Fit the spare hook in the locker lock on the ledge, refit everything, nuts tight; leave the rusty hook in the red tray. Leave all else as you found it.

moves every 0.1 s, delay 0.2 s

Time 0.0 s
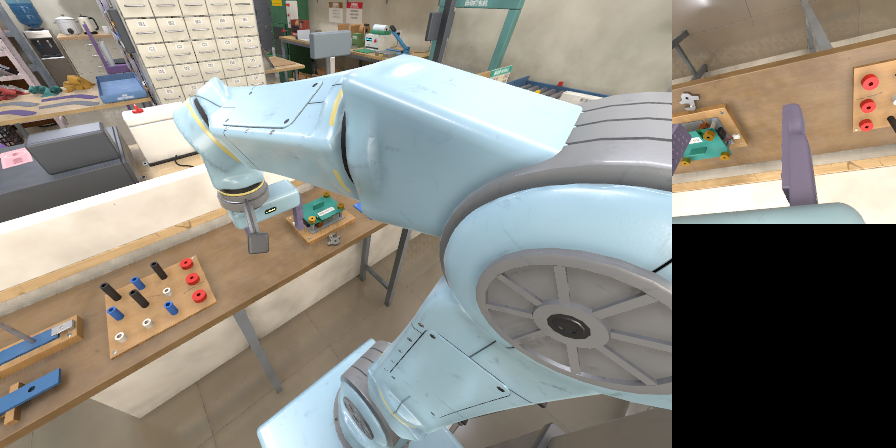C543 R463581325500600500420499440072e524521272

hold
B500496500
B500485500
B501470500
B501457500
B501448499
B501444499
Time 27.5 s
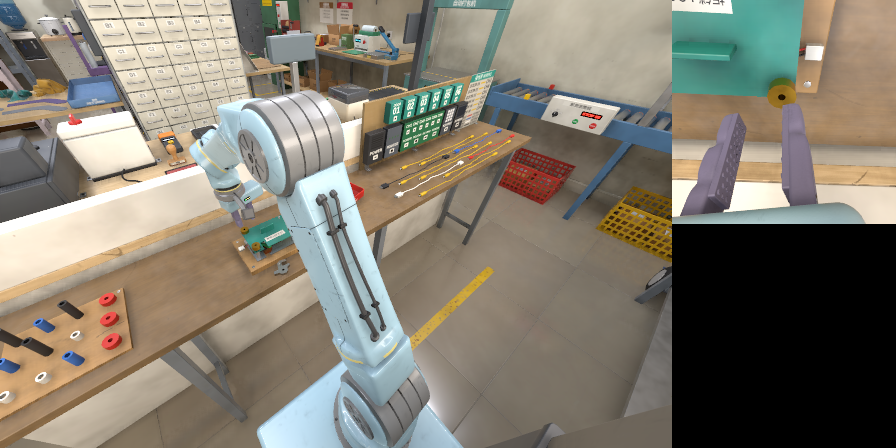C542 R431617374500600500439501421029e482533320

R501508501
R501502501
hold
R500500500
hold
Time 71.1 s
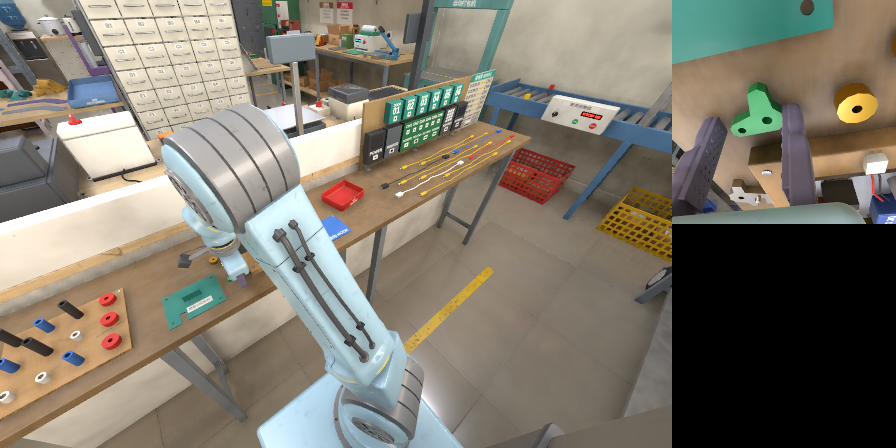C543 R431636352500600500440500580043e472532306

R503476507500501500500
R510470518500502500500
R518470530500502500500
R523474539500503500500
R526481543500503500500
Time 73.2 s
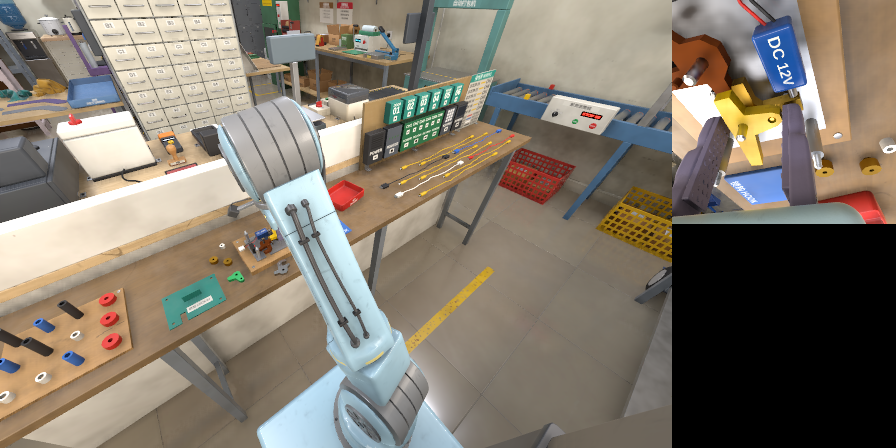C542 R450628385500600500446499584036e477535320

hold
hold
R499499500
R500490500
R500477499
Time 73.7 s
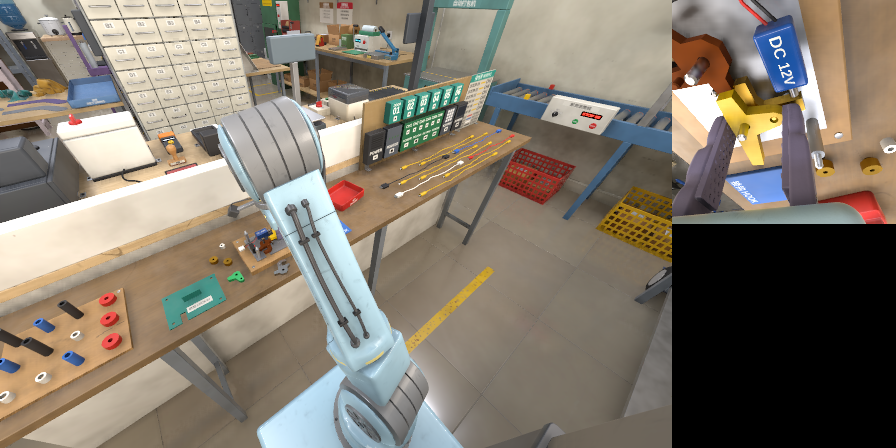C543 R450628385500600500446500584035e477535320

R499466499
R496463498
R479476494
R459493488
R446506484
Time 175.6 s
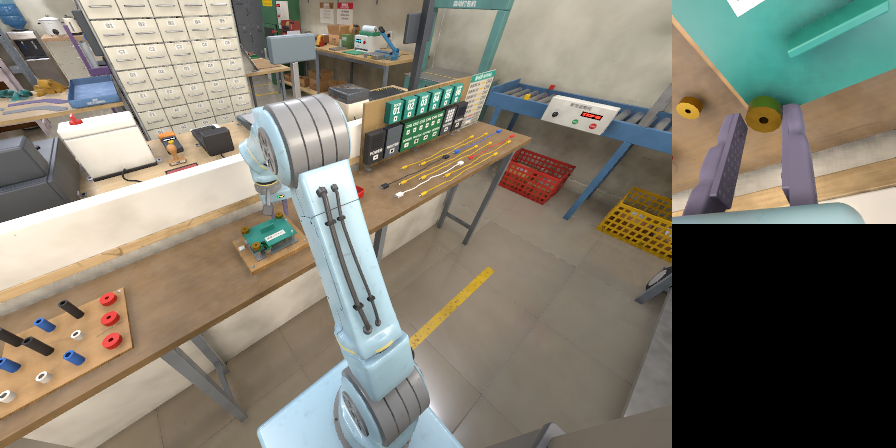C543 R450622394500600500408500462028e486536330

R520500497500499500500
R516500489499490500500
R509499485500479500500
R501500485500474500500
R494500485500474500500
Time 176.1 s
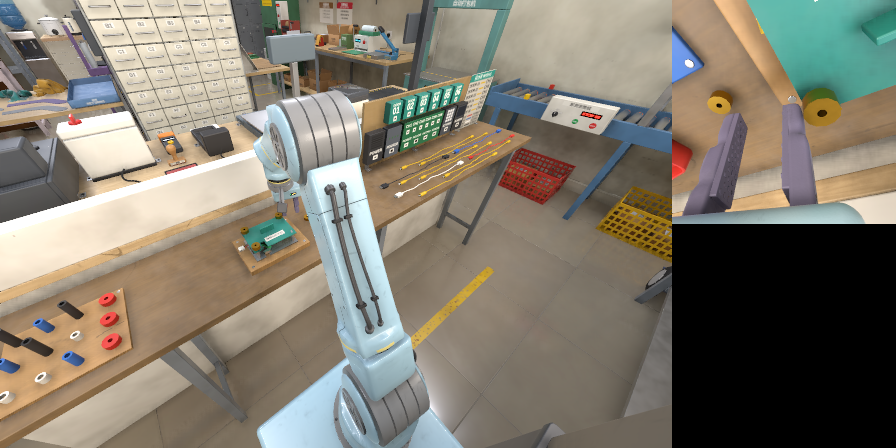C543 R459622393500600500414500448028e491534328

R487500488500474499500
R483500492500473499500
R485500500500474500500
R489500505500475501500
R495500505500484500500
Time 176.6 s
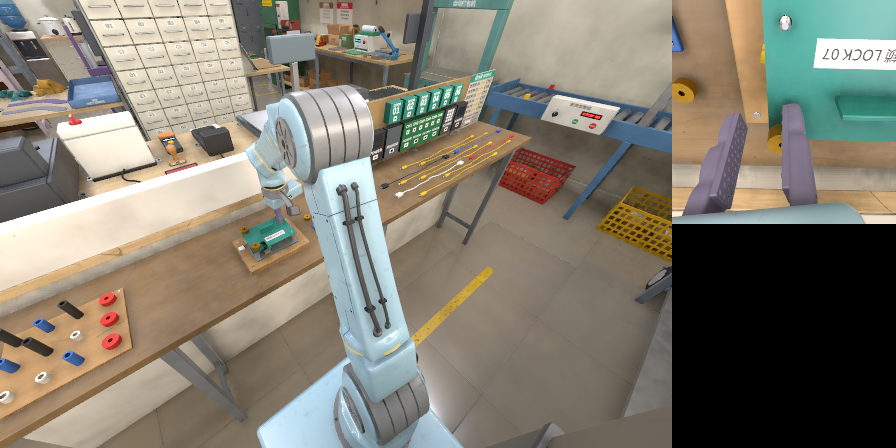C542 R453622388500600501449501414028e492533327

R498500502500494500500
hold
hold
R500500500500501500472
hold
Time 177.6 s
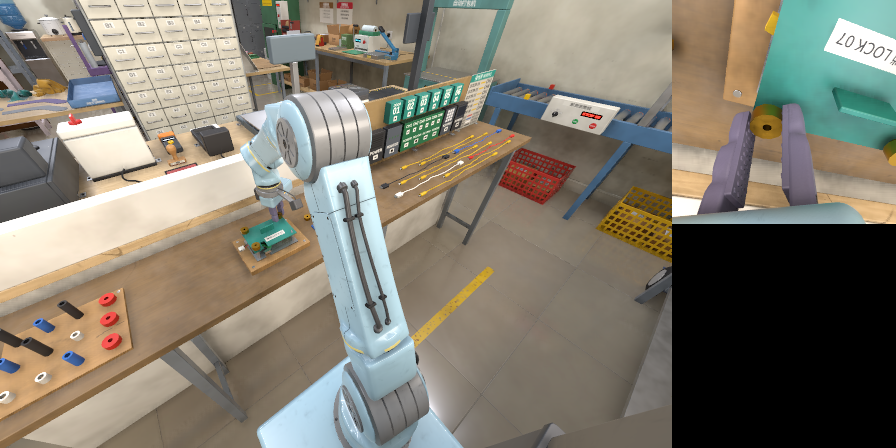C543 R452622389500600500463500407021e492534329

R499500501500514500500
R499500502500528500500
R498500503500535500500
R498500503500537500500
R498500503500537500500
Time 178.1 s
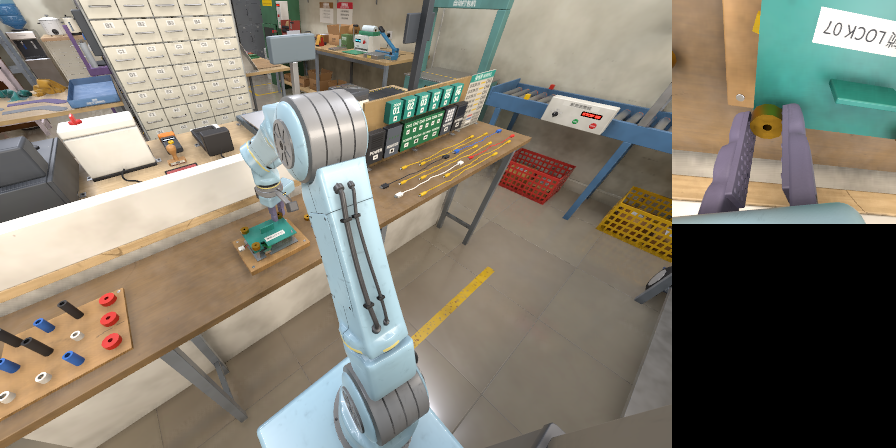C542 R451622390500600500433500426020e490534328

R499500503500536500500
R499500503500536500500
R499500503501537500500
R500500503501537500500
R500500503500536500500
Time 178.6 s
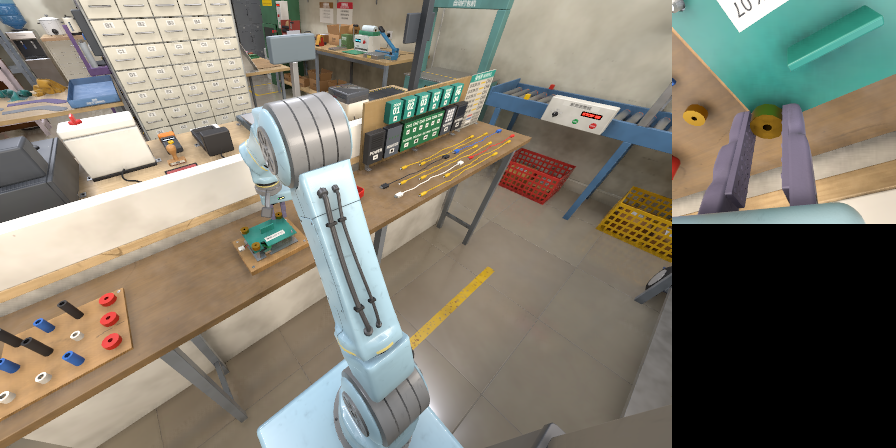C543 R451622392500600500401500487020e485535327

R500500502500536500500
R500500502500537500500
R500500502500536500500
R501500503501536500500
R501499503501537500500
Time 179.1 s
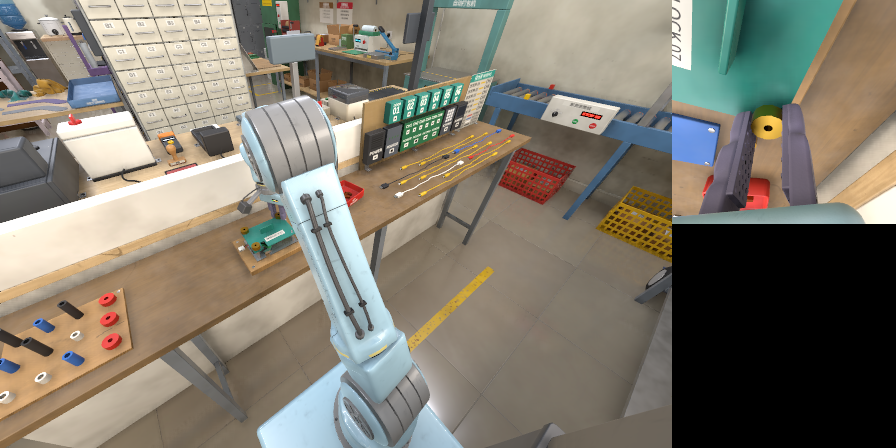C543 R451622393500600500415500552020e480536326

R501499502500537501500
R500500500500500500500
hold
hold
hold
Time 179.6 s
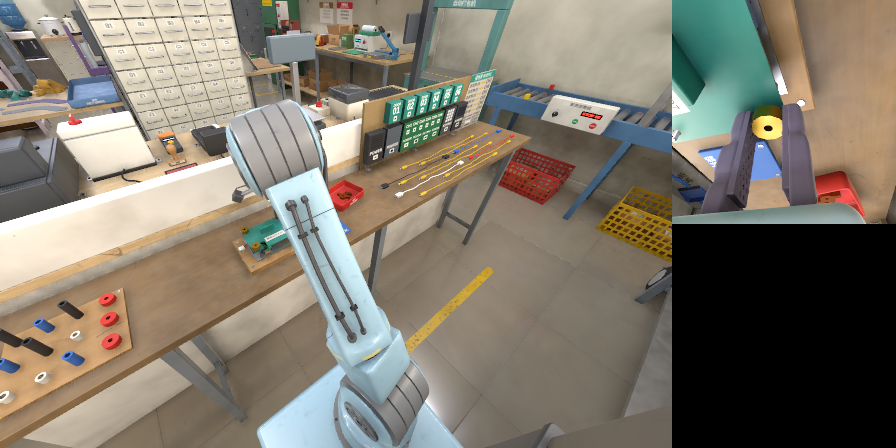C543 R452622394500600500433500574020e478537325

hold
R500500500500499500510
R500500500500499500509
hold
hold
hold
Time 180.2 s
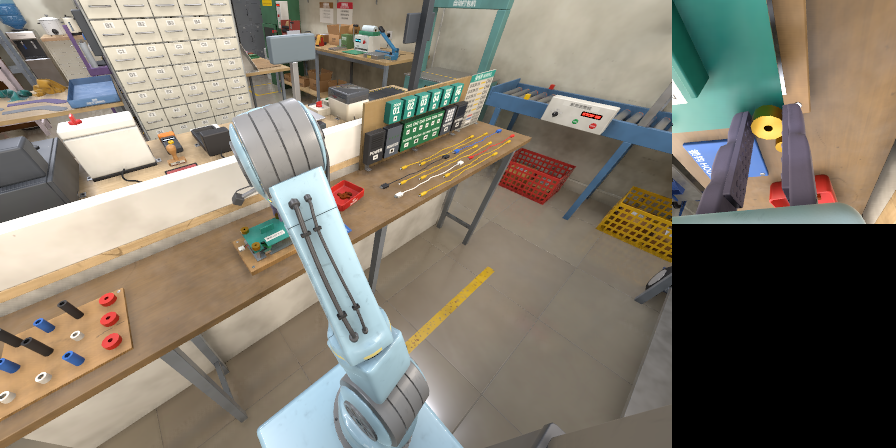C543 R452622394500600500432500574029e479537325

R500493500
R499482501
R504481503499490500500
R513491506499474500500
R518502508500461500500
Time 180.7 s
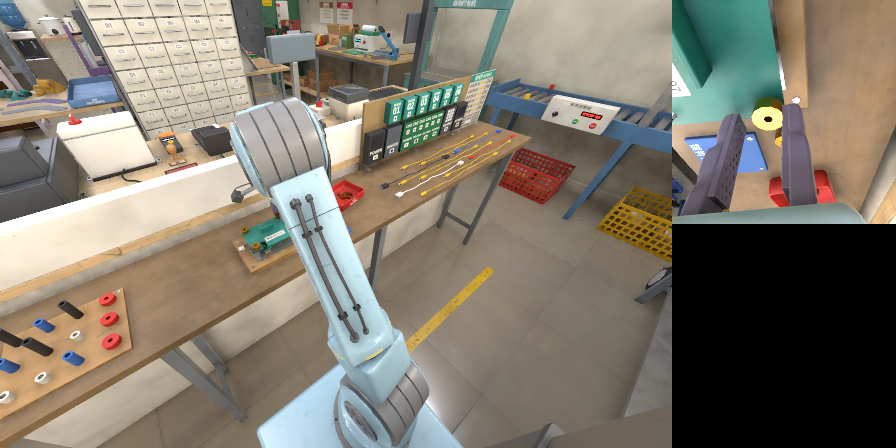C542 R452617394500600500430500572029e480536324

R518506508500453501500
R517509507499449500500
R516509506499448500500
R514510506500447500500
R514510506500449500500
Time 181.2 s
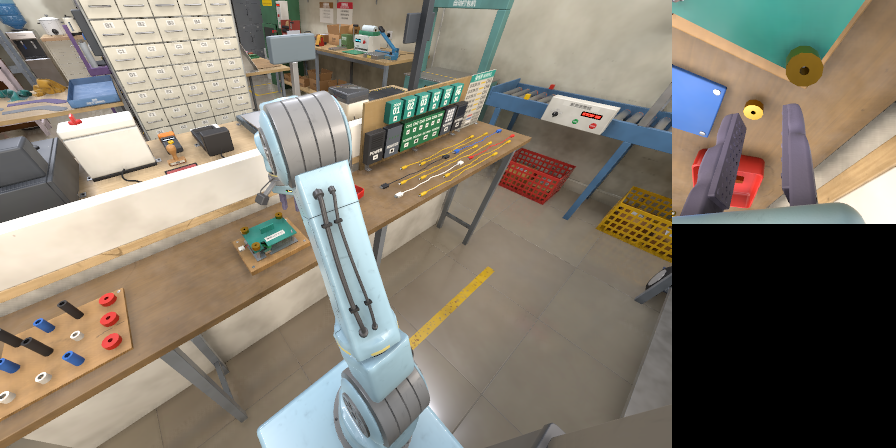C543 R462619398500600500401500490029e489535330

R514511506500449500500
R514512506500449500500
R514515505500452500500
R512518505500456500500
R508514503500470500500
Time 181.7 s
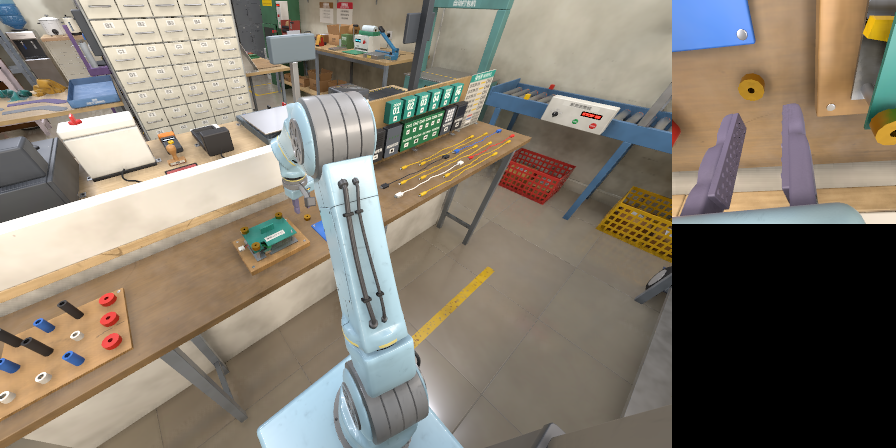C543 R469626401500600500450500413029e497536336

R503506501500487500500
hold
R500500501500500500500
hold
R500500500
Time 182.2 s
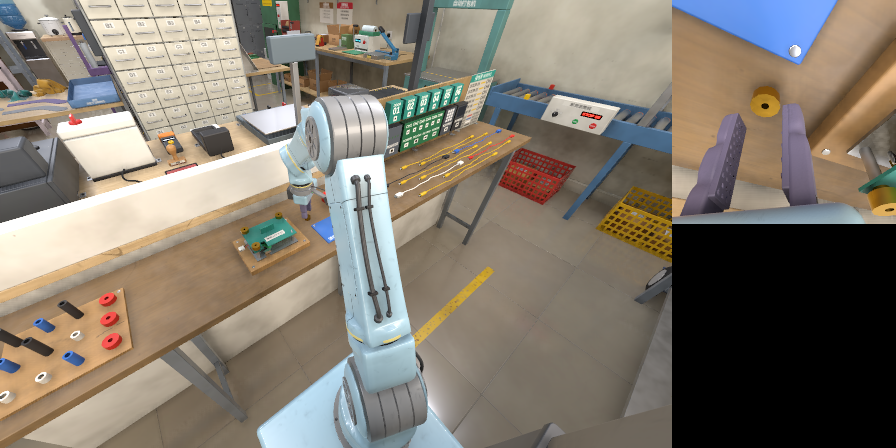C543 R471630402500600500476500403029e499538338

R500505500
R500514500
R501516501
R501511502
R501504501
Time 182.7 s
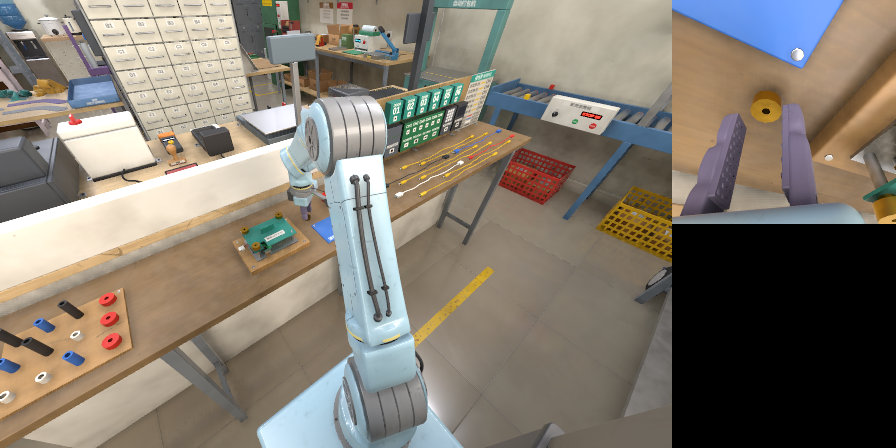C543 R471634403500600500476500403029e499539340

hold
R500500500
hold
R500500500501500500472
R500500500
R500500500500500500500
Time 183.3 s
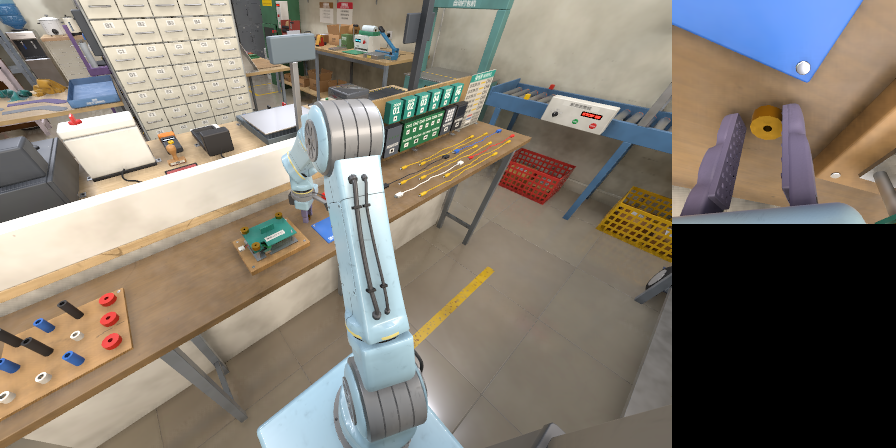C543 R471635403500600500476500403026e498539341

hold
hold
R500494500
R499484499
R496475488500502500500
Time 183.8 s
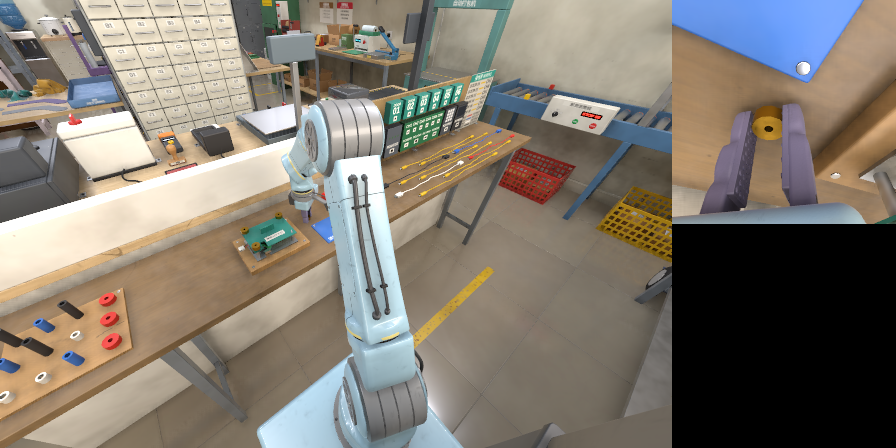C543 R471635403500600500476500403020e499539340

R492471471500504500500
R489469459500506500500
R488470454500507500500
R488477456499507500500
R489485461499505500500
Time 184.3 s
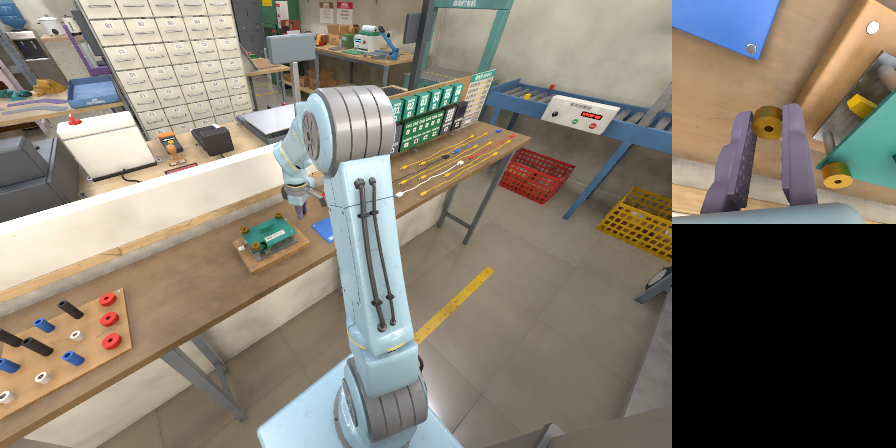C543 R468621390500600501469501405020e500529323

R492496473500503500500
R496507486
R498510495
hold
hold
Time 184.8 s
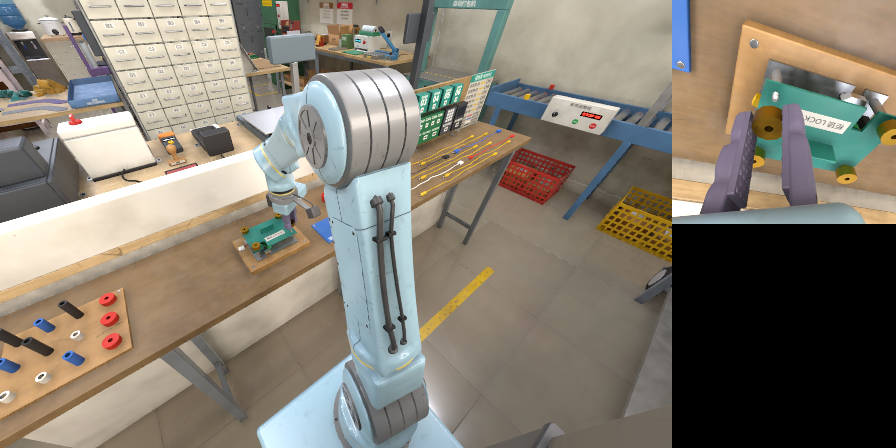C543 R464618375500600501463501407020e501526315

R500500501
R501503501
R501506501499501500500
R500506500
R500505500500503500500
R499503501501519500500
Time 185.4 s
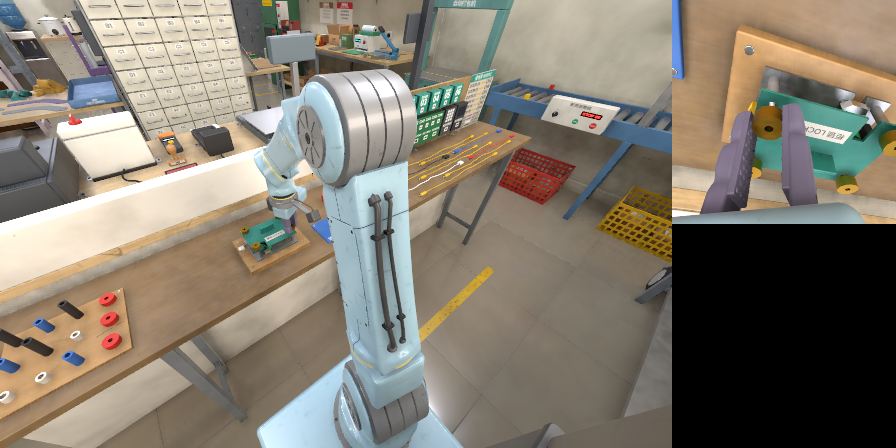C543 R464620375500600500462500407020e500527316

R497502502500538500500
R497501503500549500500
R498501504500550500500
R499501503500536500500
R500501501500514500500
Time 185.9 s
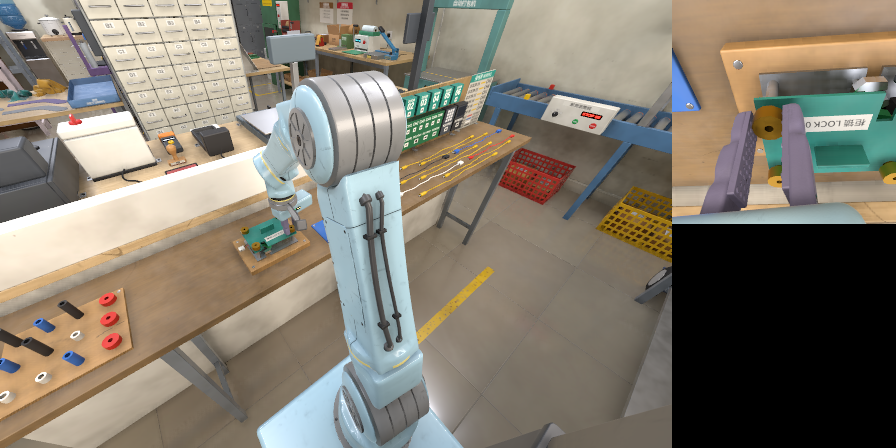C542 R463621376500600500413500451020e497527316

R500501501500503500500
hold
R500500500
hold
hold
hold
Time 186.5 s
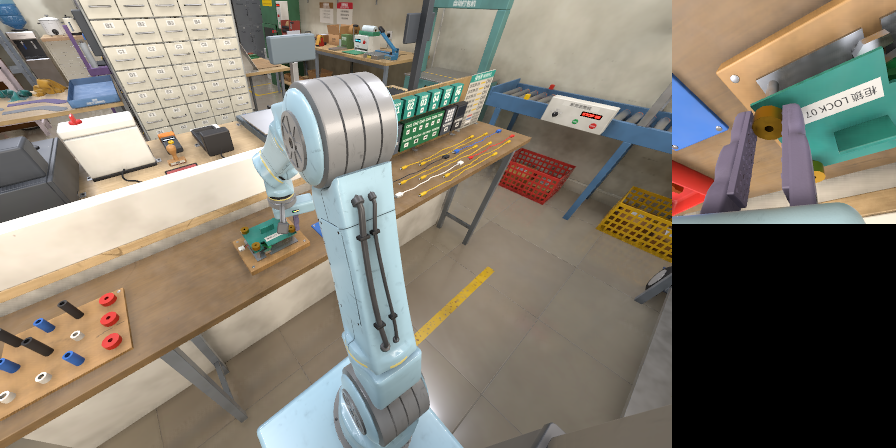C543 R462621376500600500407500463020e496527316

R500500500500500500510
R500500500500500500509
hold
hold
hold
R500500505
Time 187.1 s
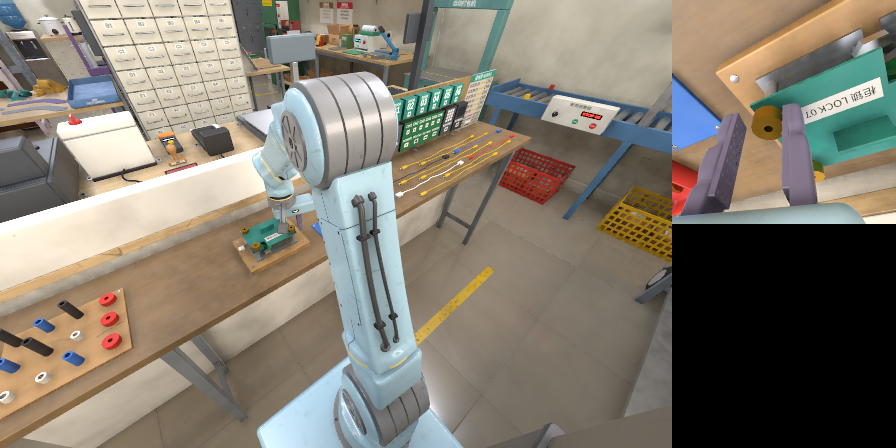C543 R462621376500600500407500463029e496527316

R499501512
R503502516
R511501515
R518501507
R519501499
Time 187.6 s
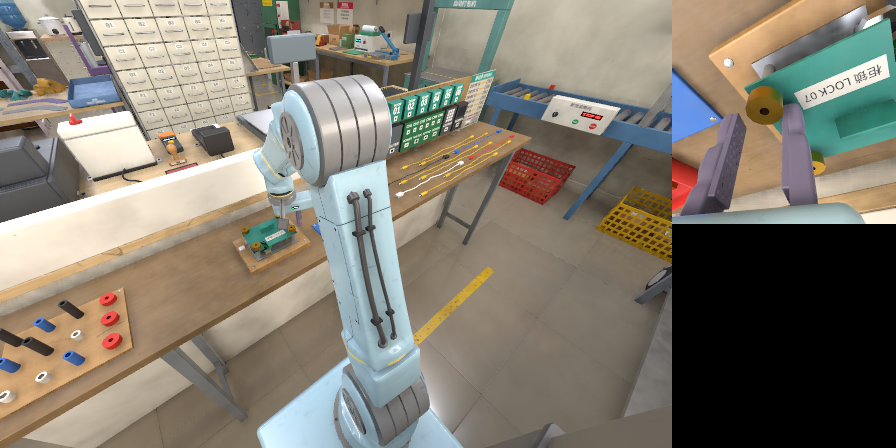C543 R463621381499600500407499462029e496529319

R515501491
R512501484
R503501482
R495501484
R488500486
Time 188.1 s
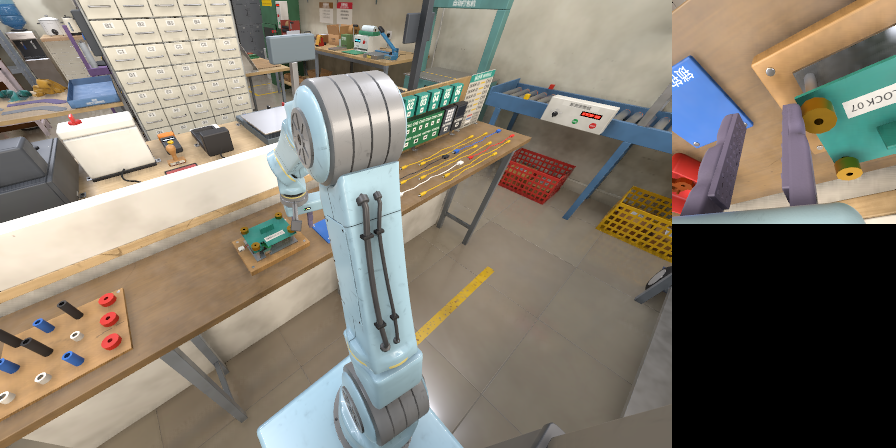C543 R470621377500600500407500463029e499527315

R481500491
R481500501
R484501511
R490501518
R496500519
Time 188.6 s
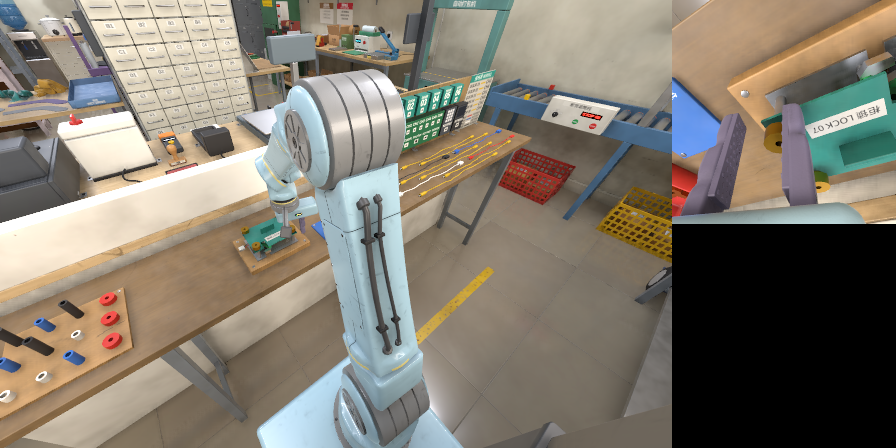C543 R463622376500600499407500462029e497527315

R504500517
R512500513
R518500506
R518500498
R514500490
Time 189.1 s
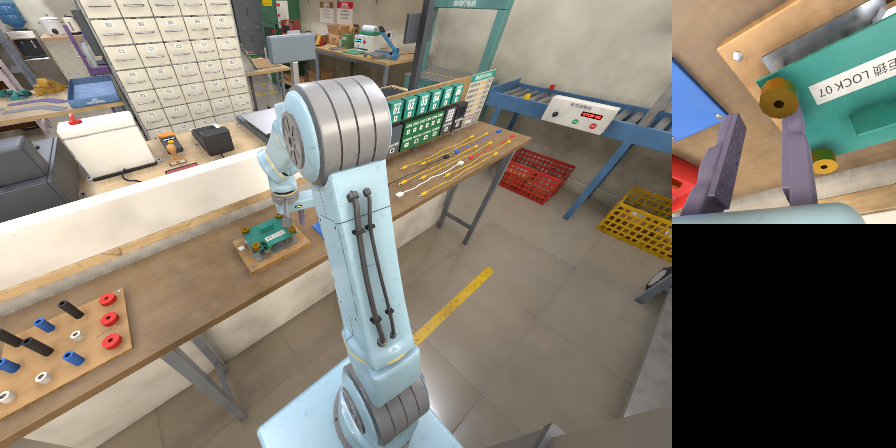C543 R465622382500600500407500462029e496529319

R510500483
R502500482
R494500484
R487500487
R481500491
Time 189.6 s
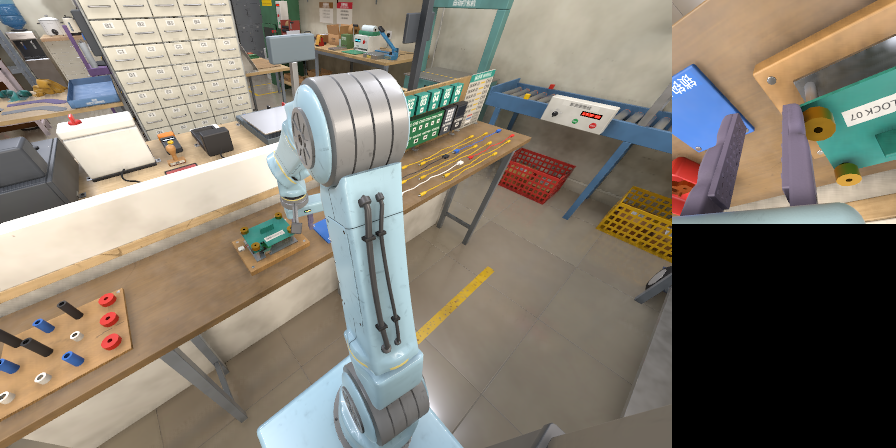C543 R469622376500600500407500463029e499526315

R480500502
R485500512
R491500519
R497500519
R504500517
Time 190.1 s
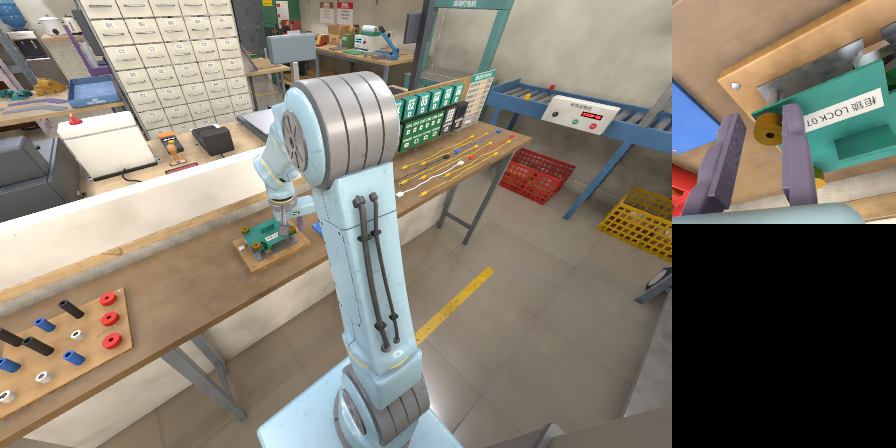C542 R462622376500600499407500462029e496528317

R512500513
R519500506
R522500498
R518500491500493500500
R513500486500482500500
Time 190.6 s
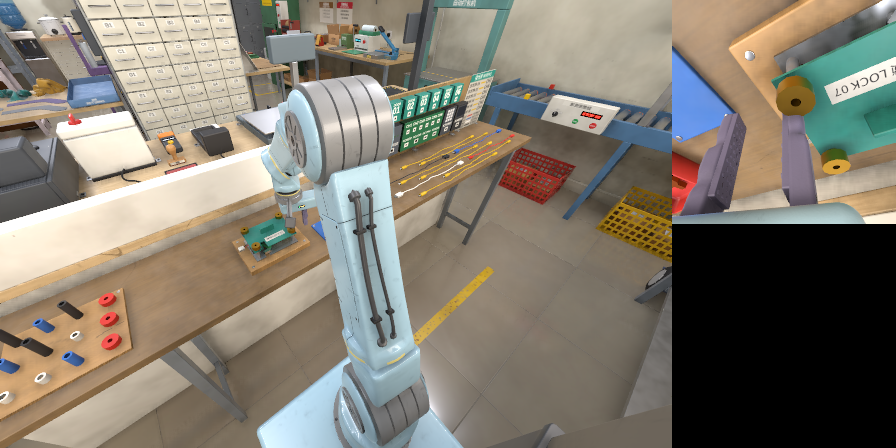C543 R468622382500600500407500463029e498528319

R503500485500475499500
R496499485500474499500
R489500487500473500500
R484500491500473500500
R485500497500474500500
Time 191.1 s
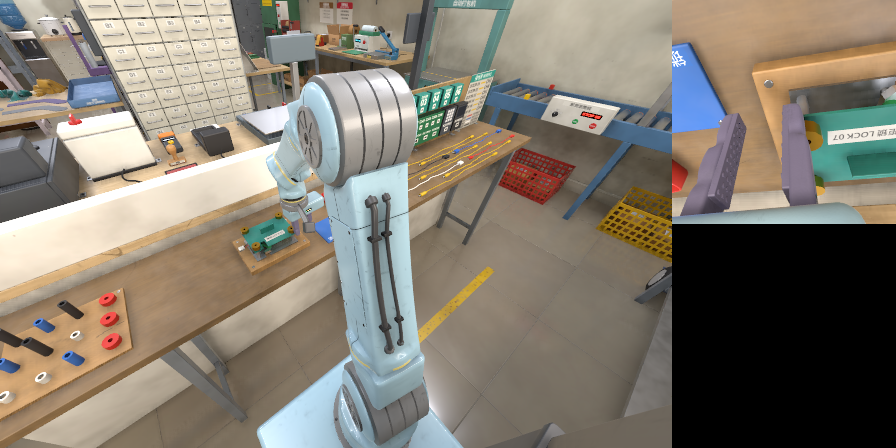C543 R468622374500600500435500424029e501526314

R488500504500474500500
R494500506499481500500
R497500503500491500500
hold
hold
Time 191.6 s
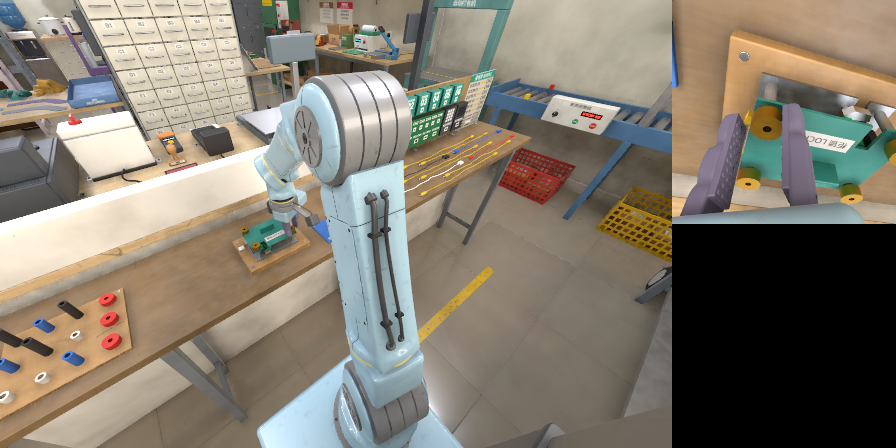C543 R463622375500600500463500407029e500527317

R500500500500500500472
hold
hold
hold
hold
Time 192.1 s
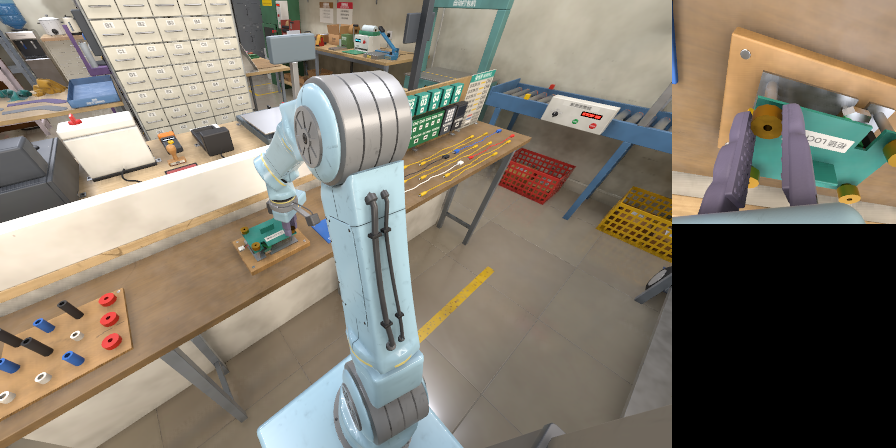C543 R464622375500600500463501407020e500527316

R499500500500510500500
R498500501500525500500
R498500502500535500500
R498500502500537501500
R498500503500536501500
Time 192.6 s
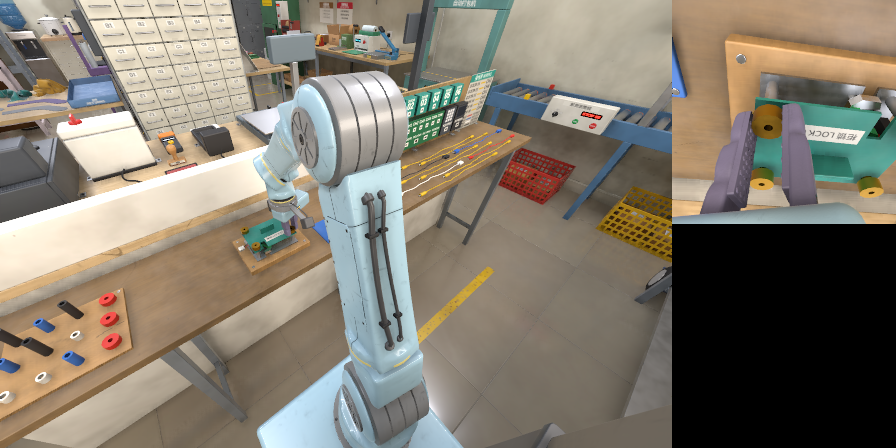C543 R463622375500600500436500423020e498527317

R498500503500536500500
R499500503500536500500
R499500503500537500500
R500500503500537500500
R500500503500537500500
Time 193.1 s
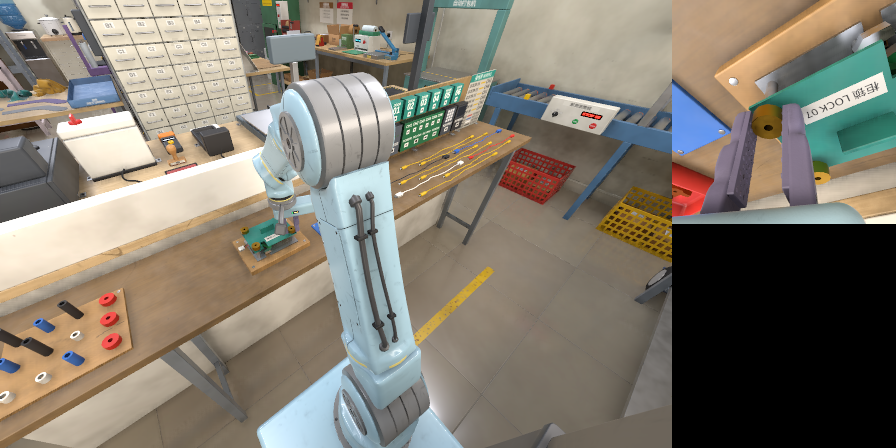C543 R462622377500600500401500488020e495528316

R500500500500498500500
R500500499500483500500
hold
R500500500
hold
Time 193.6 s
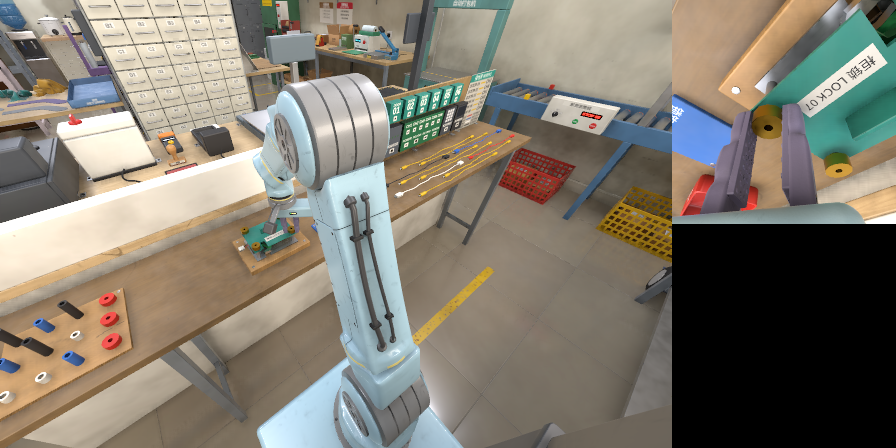C543 R462622377500600500400500494020e495528316

R500500500500499500540
R500500500500499500540
R500500500500500500540
R500500500500500500540
R500500500500500500531
hold
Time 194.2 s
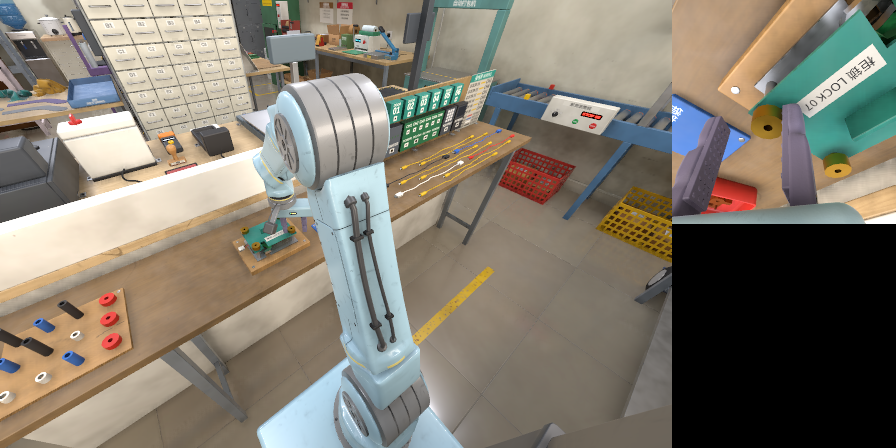C543 R462622377500600500400500494060e495528316

hold
hold
hold
hold
hold
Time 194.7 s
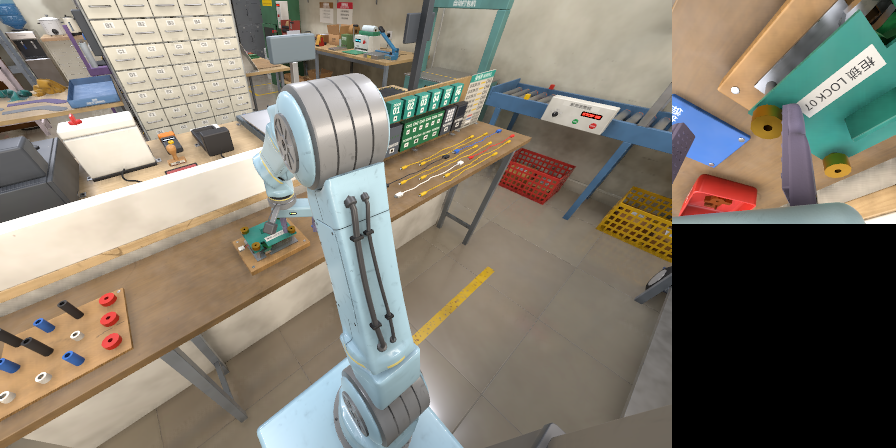C543 R462622377500600500400500494072e495528316

R500491500
R500479500500499499500
R510471493500491499500
R524470484500479500500
R535472477500470500500
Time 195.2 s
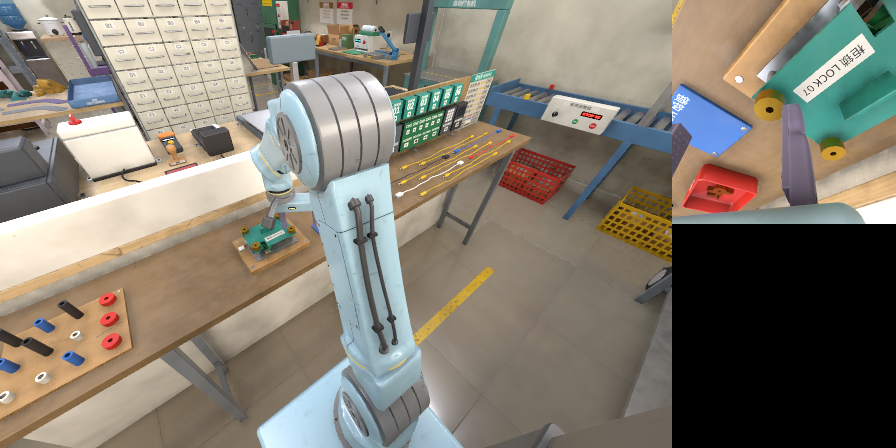C543 R464614376501600500401501489072e498526312

R537476475500466500500
R533483479499472500500
R527491483499481500500
R515497490500490499500
R506499496
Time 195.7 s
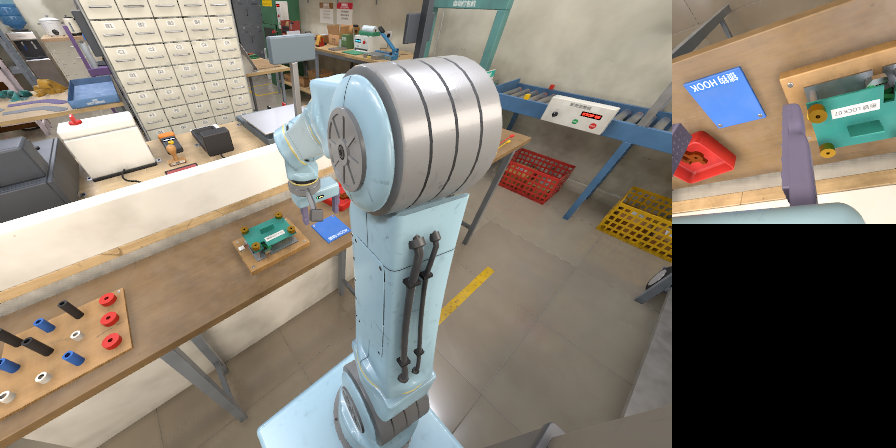C543 R481603365500600500418500442072e510521296

hold
hold
hold
hold
hold
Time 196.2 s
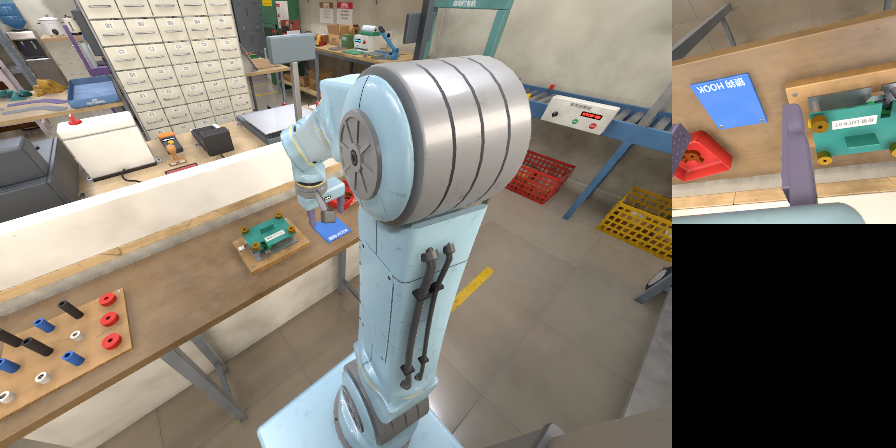C543 R483603364500600501420501440072e511521294

hold
hold
hold
hold
hold
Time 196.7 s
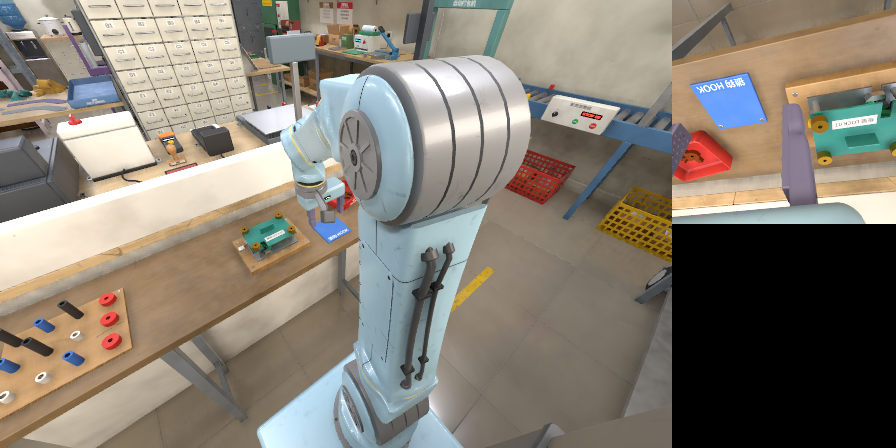C543 R483603364500600501420501440072e511521294

done
